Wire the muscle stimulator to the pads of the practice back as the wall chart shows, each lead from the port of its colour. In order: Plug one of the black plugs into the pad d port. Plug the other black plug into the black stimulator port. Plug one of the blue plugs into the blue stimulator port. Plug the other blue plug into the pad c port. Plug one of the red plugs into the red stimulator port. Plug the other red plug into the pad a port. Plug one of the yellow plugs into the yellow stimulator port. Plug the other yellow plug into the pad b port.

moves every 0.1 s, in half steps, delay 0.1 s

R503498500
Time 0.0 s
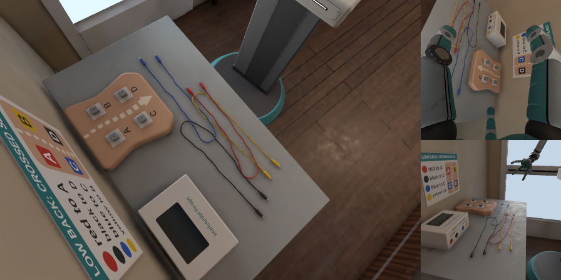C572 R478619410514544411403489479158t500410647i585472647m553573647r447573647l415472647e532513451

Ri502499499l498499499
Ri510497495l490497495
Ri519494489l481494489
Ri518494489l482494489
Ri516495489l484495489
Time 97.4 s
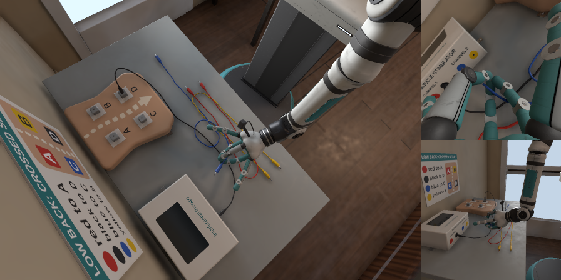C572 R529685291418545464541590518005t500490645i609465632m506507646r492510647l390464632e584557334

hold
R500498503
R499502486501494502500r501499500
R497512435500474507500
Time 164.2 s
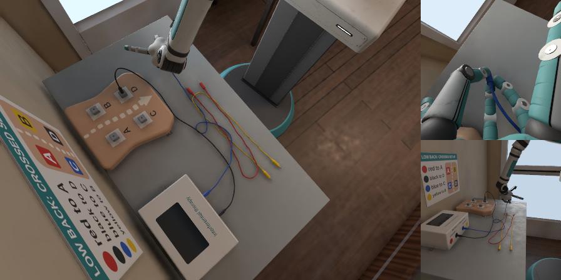C572 R468688397473570566527572436009t500484648i613463629m507507647r493508648l388464629e526554378

hold
hold
R501494502
R502488499m498497498r503497498
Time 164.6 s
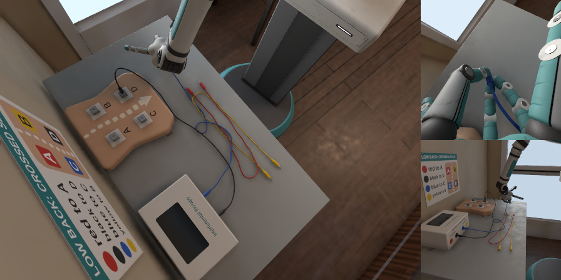C572 R468688397473570566527572436008t500484648i613463629m506507647r492508648l388464629e526554378

R502482496
R504480495
R503486498
hold
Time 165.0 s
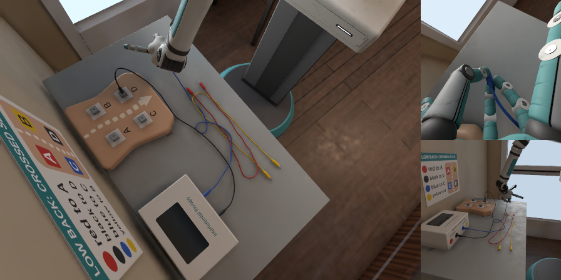C572 R468685396473570566527572436008t500484648i613463629m506507647r493507648l388464629e527551378

Rt500502498
Rr502498498
hold
Rm497498498
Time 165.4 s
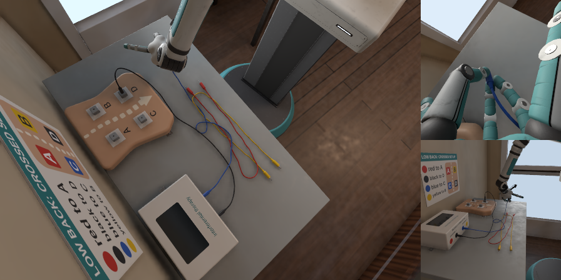C572 R468684396473570566527572436008t500483647i613463629m507507647r493507648l388464629e528551378

hold
Rt500505498i499500500r504497497l501500501
Rt500507496i497501503m496496497r506495496l503501503
Rt500508496i494502505l506502505
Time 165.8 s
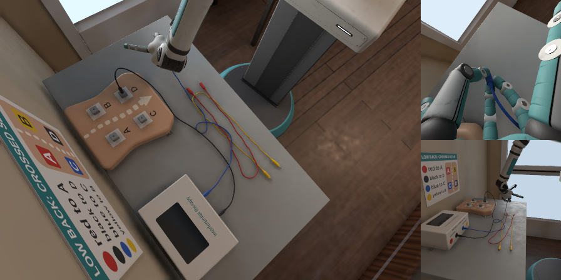C572 R468684396473570566527572436008t500484647i613464630m506507646r493507647l388464629e528551378

Ri494502505m496495497l506502505
Rt500506497i494502505r505494496l506502505
Ri494502505l506502505
Ri494502505l506502504
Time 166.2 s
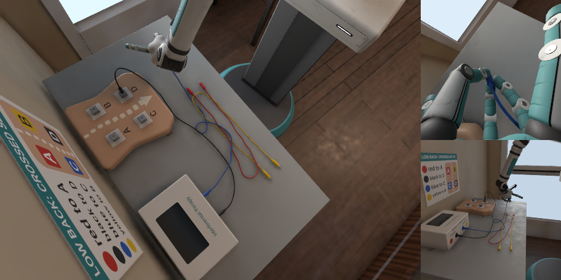C572 R468684396473570566527572436007t500485646i606466635m506507646r493507647l394466634e528551378

Ri494502504l506502504
Ri494502504l507502504
Rm495496496l507502504
Ri495502503l507502504
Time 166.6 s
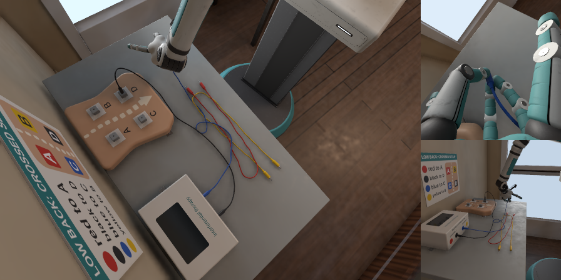C572 R468684396473570566527572436007t500485646i599468640m506506646r493507647l401468639e528551378

hold
Ri496501502l505501503
hold
Ri497501501l504501502
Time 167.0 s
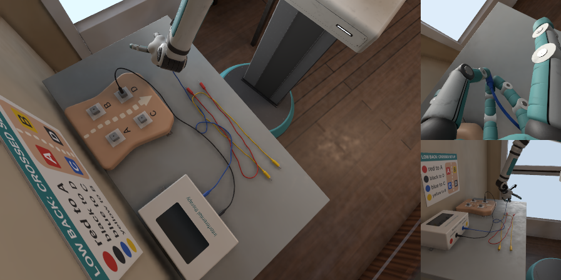C572 R468684396473570566527572436007t500485646i595470643m506507646r493507647l407470643e528551378

hold
Ri497501501
hold
hold
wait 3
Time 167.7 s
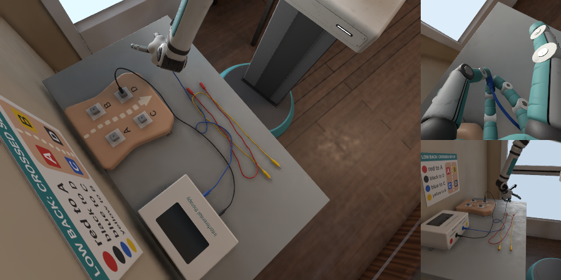C572 R468684396473570566527572436007t500485646i590471644m506507646r493507647l411471645e528551378

hold
hold
hold
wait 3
R501496502
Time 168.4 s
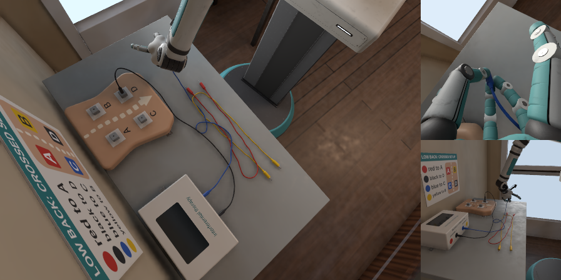C572 R468684396473570566527572436007t500485646i590471644m506507646r493507647l411471645e528551378

R502494499
R502492499
R503490498
R503486498
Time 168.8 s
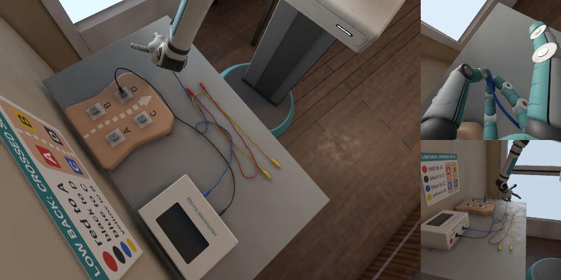C572 R468683396473570566527572436007t500485646i590471644m506507646r493507647l411471645e528550378

R502486496
R502490499
hold
hold
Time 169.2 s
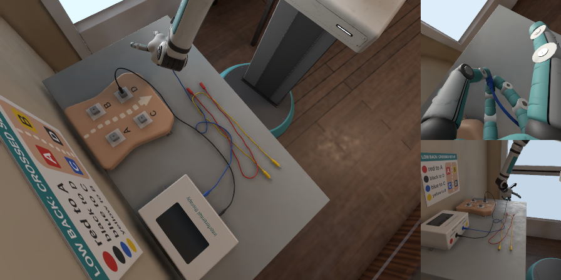C572 R469681395473570566527572436007t500485646i590471644m506507646r493507647l411471645e529548378

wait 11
Ri499500501m495496497r506495496
hold
hold
hold
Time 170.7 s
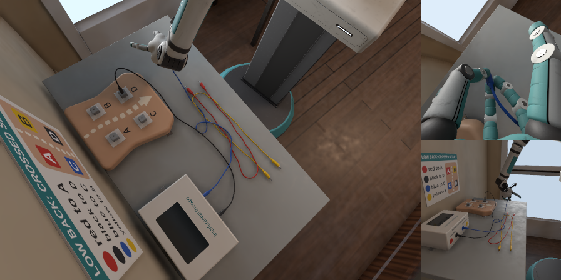C572 R469681395473570566527572436007t500485646i590471645m506507646r493507647l411471645e529548378

hold
hold
hold
hold
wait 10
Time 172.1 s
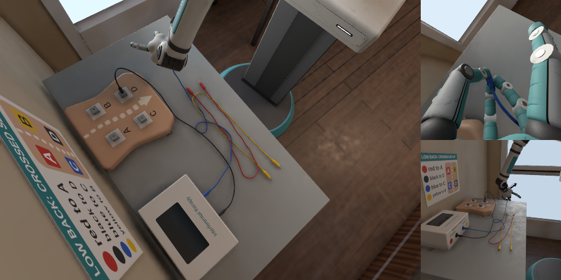C572 R469681395473570566527572436007t500485646i589471645m506507646r493507647l411471645e529548378

hold
hold
hold
hold
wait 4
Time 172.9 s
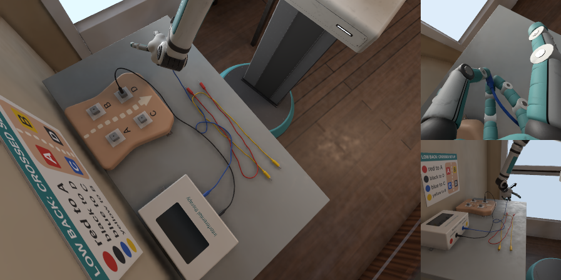C572 R469681395473570566527572436007t500485646i589471645m506507646r493507647l411471645e529548378

hold
hold
hold
hold
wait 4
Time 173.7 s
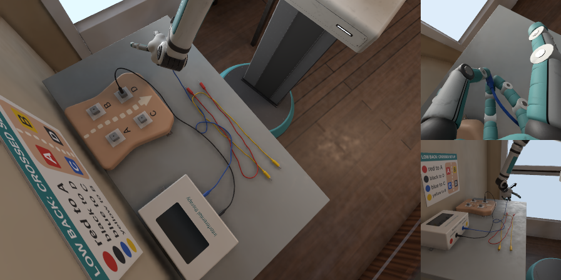C572 R469681395473570566527572436007t500485646i589471645m506507646r493507647l411471645e529548378

hold
hold
Rt500505498m494496496
hold
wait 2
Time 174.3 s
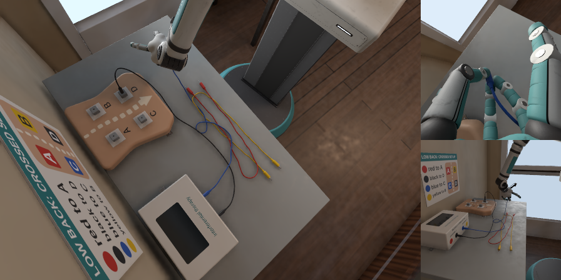C572 R469681395473570566527572436007t500484647i589471645m506507646r493507647l411471645e529548378

hold
hold
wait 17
Rt500506497m494496497
hold
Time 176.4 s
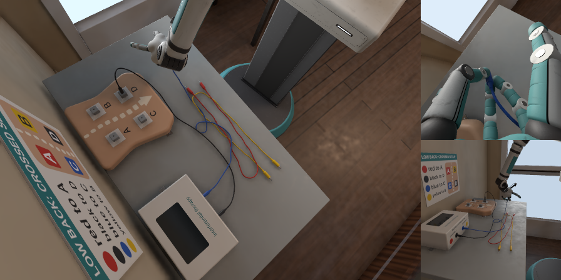C572 R469681395473570566527572436007t500484647i589471645m506506646r493507647l411471645e529548378

hold
hold
hold
hold
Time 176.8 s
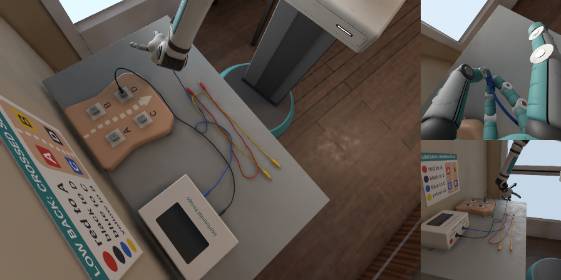C572 R469681395473570566527572436007t500484647i589471645m506506646r493507647l411471645e529548378

hold
hold
hold
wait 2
R506488495
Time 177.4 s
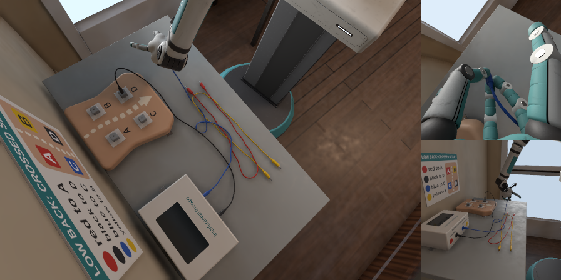C572 R469681395473570566527572436007t500484647i589471645m506507646r493507647l411471645e529548378

R515478489
R526472478496498498500
R538468470491496494500
R549462459485494489500
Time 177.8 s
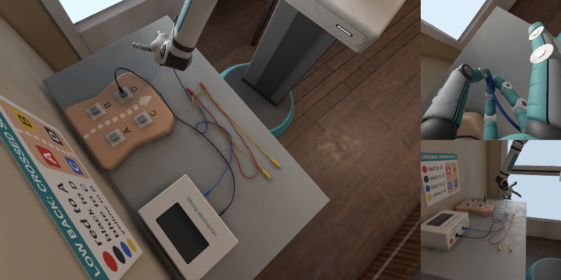C572 R473677392473571565528570434007t500484647i589471645m506506646r493507647l411471645e531544377

R561460451477492482500
R564460441472488478500
R557460432471488477500
R538462420471488477500
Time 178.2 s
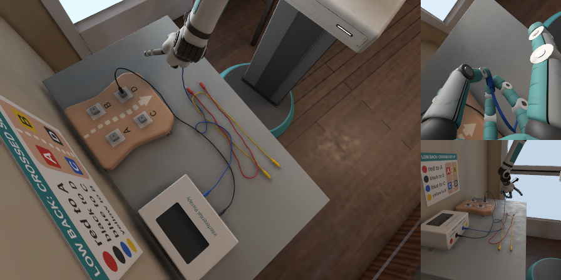C572 R485669379479584549542553427007t500484647i589471645m506506646r493507647l411471645e541530378

R520466412471488477500
R497474408468488476500
R477478408468488476500
R464484410468488476500
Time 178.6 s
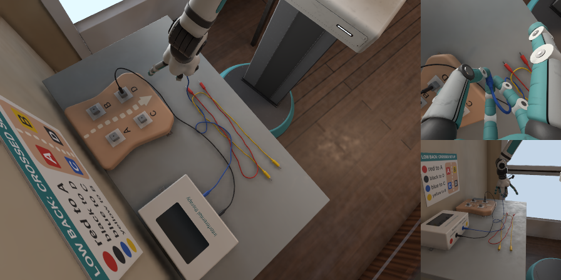C572 R489663359491596528556528422007t500484647i589471645m506506646r493507647l411471645e547524379

R457488413468486476500
R449490416468486476500
R441494419468488476500
R433498428468488476500t500507496m496496497
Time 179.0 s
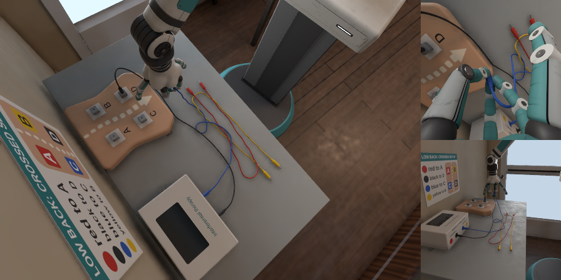C572 R479661339506600506566500425007t500484647i589471645m506506646r493507647l411471645e541530378

R425504438469488478500
R427518454475490483500
R435530468483494490500
R455536483491498494500
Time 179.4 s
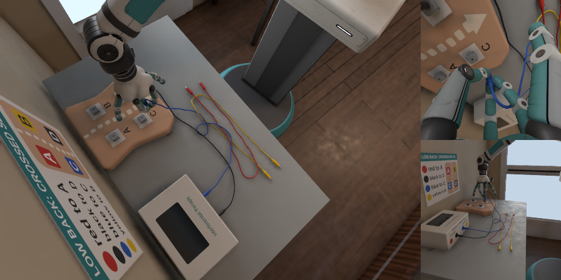C572 R465663326521597489570477433007t500485646i589471645m506506646r494507647l411471645e530548377

R478538494
R493532497
R497524500
R500512500
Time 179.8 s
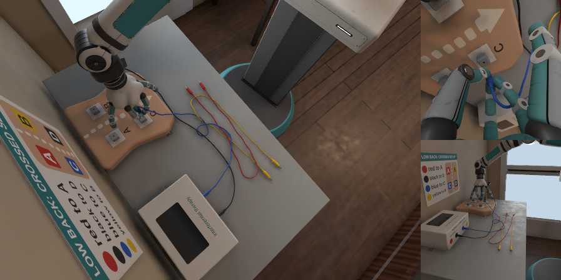C572 R460671324523596486570474434007t500485646i589471645m506506646r494507647l411471645e524562376

R501504502498500501500
hold
hold
R503498500501500502500
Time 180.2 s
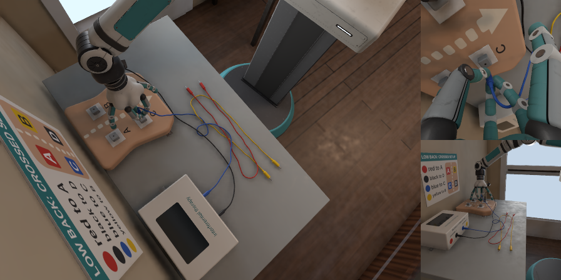C572 R460672324523596486570474434007t500485646i589471645m506506646r494507647l411471645e524563376

R503502500506500501500
R500506500511500502500
R500508500510498500500
R500506500
